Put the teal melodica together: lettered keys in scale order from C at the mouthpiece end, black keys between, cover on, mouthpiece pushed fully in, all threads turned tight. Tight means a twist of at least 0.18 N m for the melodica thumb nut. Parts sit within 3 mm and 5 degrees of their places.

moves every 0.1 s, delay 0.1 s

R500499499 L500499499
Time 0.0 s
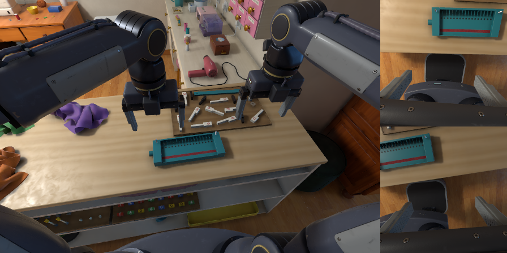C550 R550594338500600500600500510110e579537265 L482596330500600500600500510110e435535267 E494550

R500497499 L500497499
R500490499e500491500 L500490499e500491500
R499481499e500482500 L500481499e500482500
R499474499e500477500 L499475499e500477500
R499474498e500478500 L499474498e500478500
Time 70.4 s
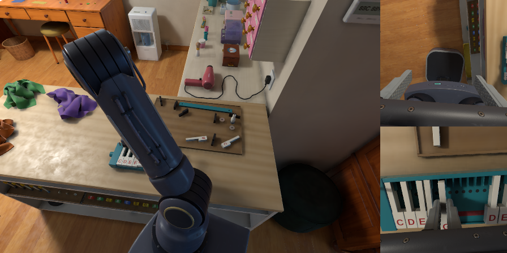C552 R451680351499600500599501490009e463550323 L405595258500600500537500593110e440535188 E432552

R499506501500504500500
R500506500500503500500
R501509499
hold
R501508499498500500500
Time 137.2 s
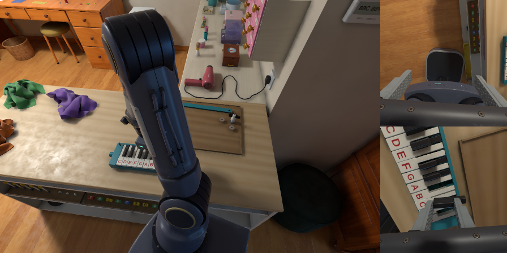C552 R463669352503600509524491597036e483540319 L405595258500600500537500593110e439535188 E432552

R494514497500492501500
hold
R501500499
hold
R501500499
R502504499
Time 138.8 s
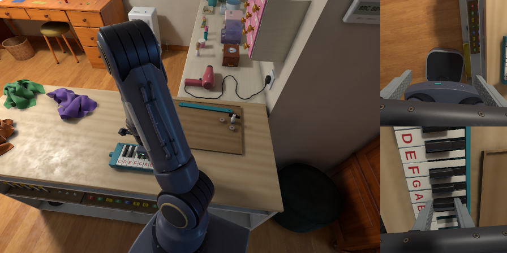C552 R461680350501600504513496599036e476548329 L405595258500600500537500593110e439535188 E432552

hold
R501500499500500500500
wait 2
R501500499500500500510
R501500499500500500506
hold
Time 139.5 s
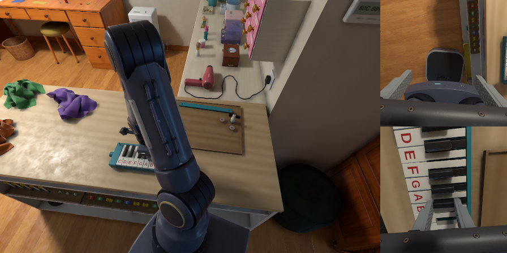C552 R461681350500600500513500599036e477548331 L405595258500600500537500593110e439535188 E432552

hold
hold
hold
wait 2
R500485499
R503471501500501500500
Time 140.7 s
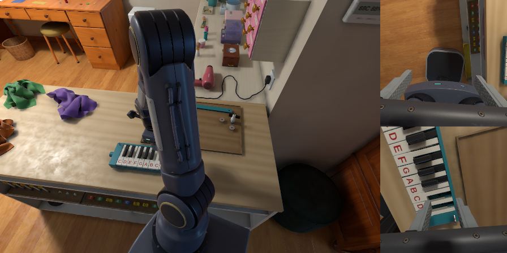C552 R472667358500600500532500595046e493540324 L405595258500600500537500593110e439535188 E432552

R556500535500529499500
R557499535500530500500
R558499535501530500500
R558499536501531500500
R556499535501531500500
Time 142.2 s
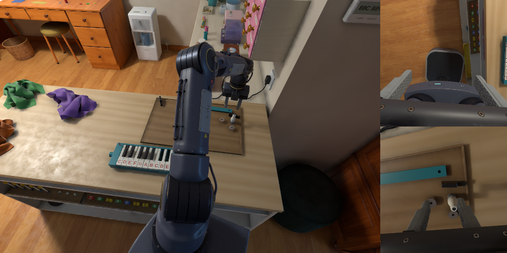C552 R554668410500600500597500477047e509575359 L405595258500600500537500593110e439535187 E432552

R503515502
hold
hold
hold
R500499498
R499500498
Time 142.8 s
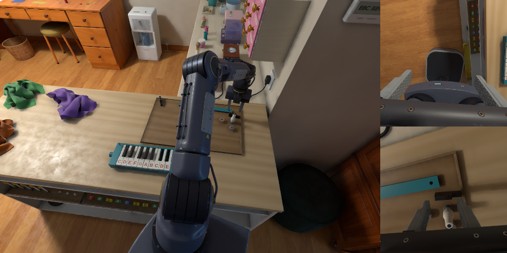C552 R558676413500600500595500470047e511581362 L405595258500600500537500593110e439535187 E432552

hold
hold
hold
hold
R501500500499501500500
hold
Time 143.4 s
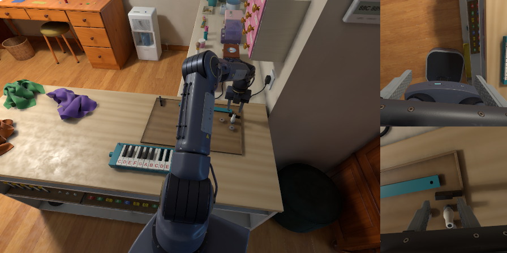C552 R558676413500600500596500470047e511581362 L405595258500600500537500593110e439535187 E432552

hold
hold
R500498498501499500500
hold
hold
R500499499
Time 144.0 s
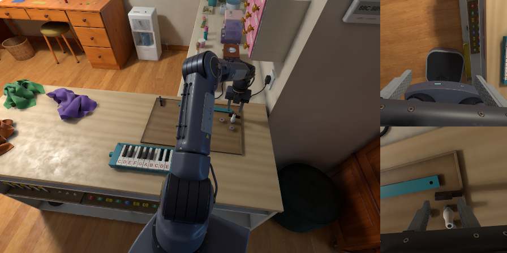C552 R558676413500600500595500470047e511581362 L405595258500600500537500593110e439535187 E432552

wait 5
R500500499501500500500
hold
hold
hold
hold
R501498500499500500500
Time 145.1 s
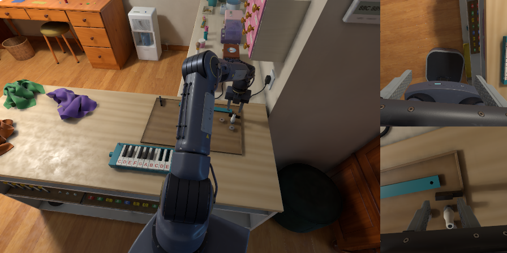C552 R558676413500600501595500470047e511581362 L405595258500600500537500593110e439535187 E432552

hold
R501499499
hold
hold
R500510498
R500520498
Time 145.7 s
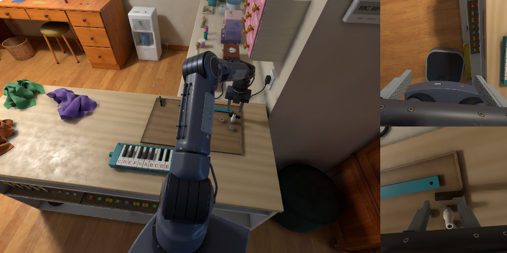C552 R558676413500600500595500470047e511581362 L405595258500600500537500593110e439535187 E432552

R500522498
R501515499
R501507499501501500500
R500502499
hold
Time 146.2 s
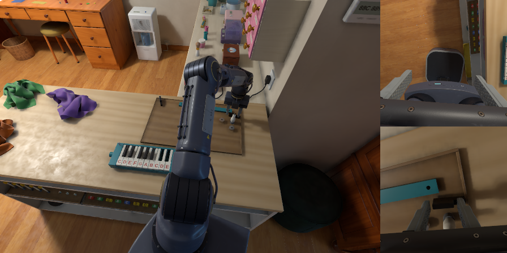C552 R558685413500600500595500470047e512586364 L405595258500600500537500593110e439535187 E432552

R500499499500500500460
R501499499500500500460
R501499499500500500460
hold
R500499499500500500463
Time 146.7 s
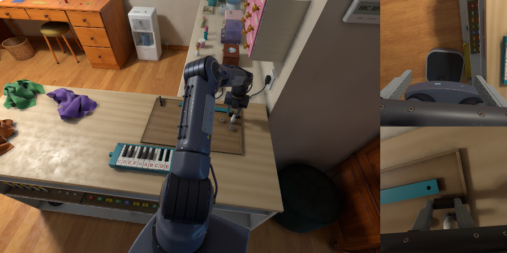C552 R558684413500600500595500470037e512586364 L405595258500600500537500593110e439535187 E432552

hold
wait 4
R500485499
R500469498500499500500
R495452495500495500500
R487449488500491500500
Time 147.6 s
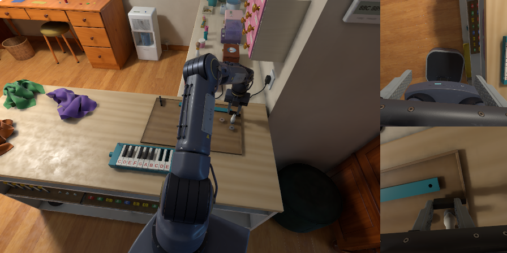C552 R558681413500600500595500470036e511582362 L405595258500600500537500593110e439535187 E432552

R471461478500484499500
R457482467499478499500
R449494461499473499500e475460470
R448498460500471499500
R447500460500469498500
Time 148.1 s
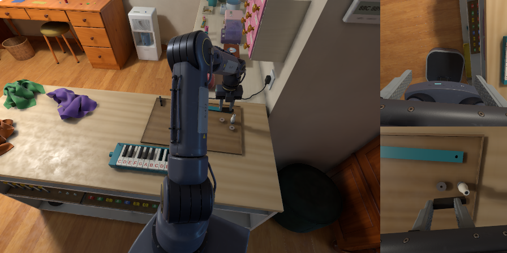C552 R544663403501600501600499496036e502560349 L405595258500600500537500593110e439535188 E432552

R446499459500467498500
R447499460500467498500
R448499461500467499500
R448500461500468499500
R448499461501468499500
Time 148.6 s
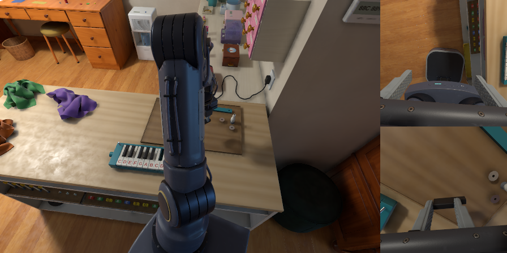C552 R514663381504600503583495556036e498544331 L405595258500600500537500593110e439535188 E432552

R448499461501469499500
R447499460501469499500
R447499460501471500500
R448501462501473500500
R454510466501476500500
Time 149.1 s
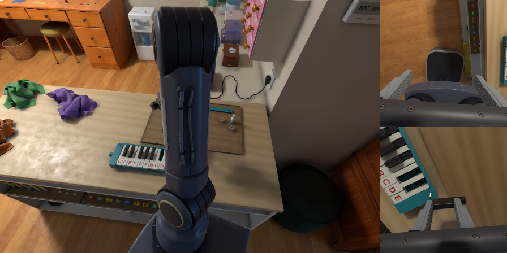C552 R486664361503600508540492591036e501538319 L405595258500600500537500593110e439535188 E432552

R465519473501481500500
R479525483500489500500
R492524492
R499515498
R501505499500500501500
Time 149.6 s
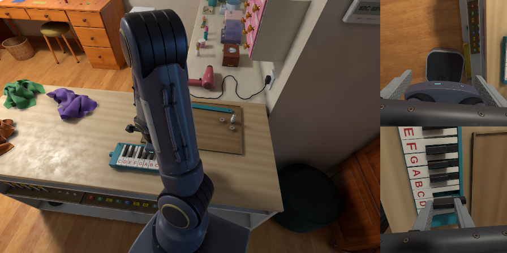C552 R471672350502600509513491599036e487541323 L405595258500600500537500593110e439535188 E432552

hold
hold
R501503500
R501508501
R501509500
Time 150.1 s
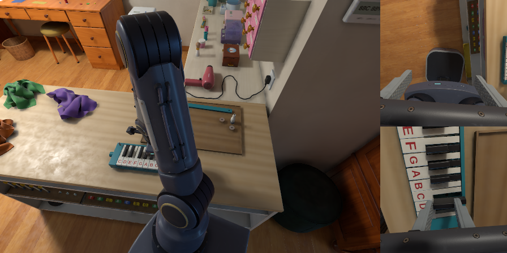C552 R471675350501600509513491599036e485542325 L405595258500600500537500593110e439535188 E432552

R501507499500499499500
R500504497
R500502497500500500500
R501503498497500501500
R501505500495500501500
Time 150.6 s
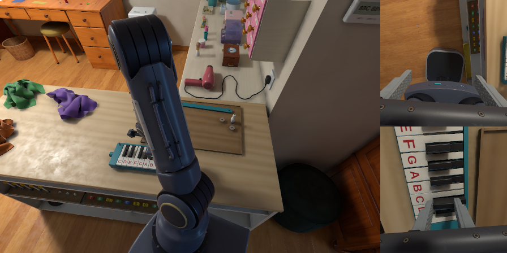C552 R471679349502600509512491599036e481545327 L405595258500600500537500593110e439535188 E432552

R501506501494500501500
R500506500495500501500
R500503500497500501500
hold
hold
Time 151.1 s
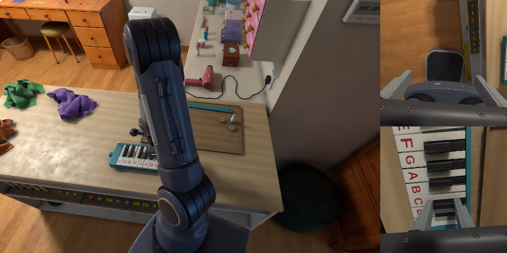C552 R471681350500600501512499599036e485548333 L405595258500600500537500593110e439535188 E432552

hold
R501499499500500500510
R501499499500500500506
hold
hold
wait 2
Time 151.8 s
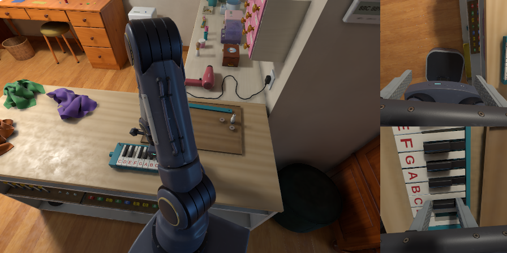C552 R471681350500600500513500599042e486548333 L405595258500600500537500593110e439535188 E432552

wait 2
R501484501
R502470507500499500500
R507468527500497500500
R512477547500495500505
R515487562500493500500
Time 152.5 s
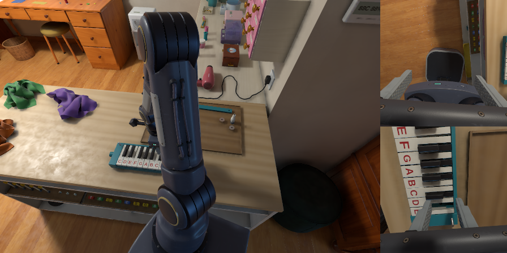C552 R472672355500600500511500599042e493543329 L405595258500600500537500593110e439535188 E432552

R516495568500492500500
R516500568500492500500
R516499568501492500500
R517498569501491500500
R517499569501491500500
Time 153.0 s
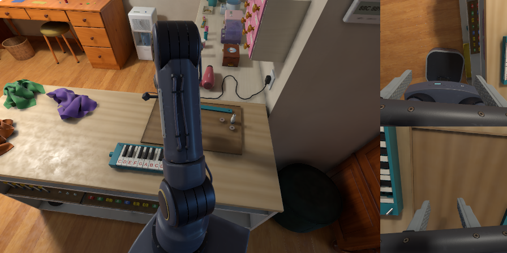C552 R480669392500600500496500600047e495551340 L405595258500600500537500593110e439535188 E432552

R517499569501491500500
R516499566501492500500
R515499563501493500500
R514500559501494500500
R511507548501496500500
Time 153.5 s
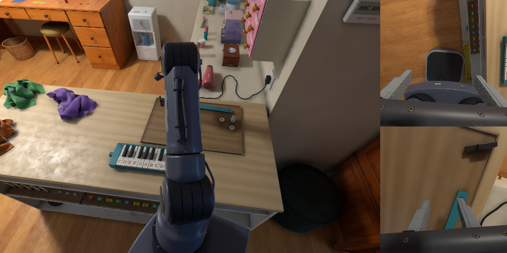C552 R488669426500600499481501598047e496570357 L405595258500600500537500593110e439535187 E432552

R508517533501497500500
R504517518
R501508507
hold
hold
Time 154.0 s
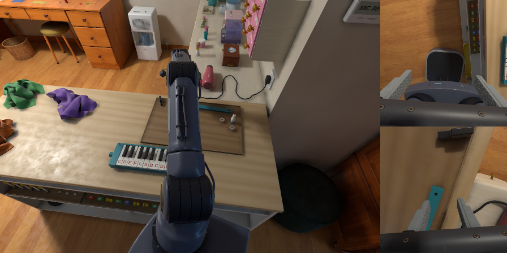C552 R491676439500600500478500597047e497589365 L405595258500600500537500593110e439535187 E432552

hold
B505501500
R501499499 B517505501
B532509501
B545512501
